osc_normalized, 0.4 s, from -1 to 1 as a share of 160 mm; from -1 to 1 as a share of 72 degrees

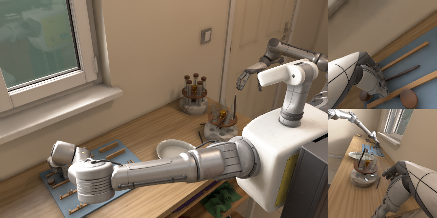R 560 -365 1025, -25 28 -93, 35 92 18, 104, tips 9 -10 133, 25 112 135, 6 113 135, -11 113 131. L 613 646 861, 0 0 -100, -98 -22 0, 0, tips 18 -42 122, 20 -60 124, 7 -47 74, -10 -44 65. Base. Camera -424 741 1799, 73 -42 -54, -51 -86 -1

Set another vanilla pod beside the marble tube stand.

[0.000, 0.000, 0.000, 0.000, 0.000, 0.000, -1.00, 0.000, 0.000, 0.000, 0.000, 0.000, 0.000, 0.000, 0.000, 0.000, 0.000, 0.000, 0.000, 0.001, 0.000, 0.160, 0.000, 0.000, 0.004, 1.00, 0.000, 0.000, 0.000, 0.000, 0.000, 0.000, 0.000, 0.000, -0.019, 0.000, -0.006, -0.013, 0.000, 0.000, 0.000]
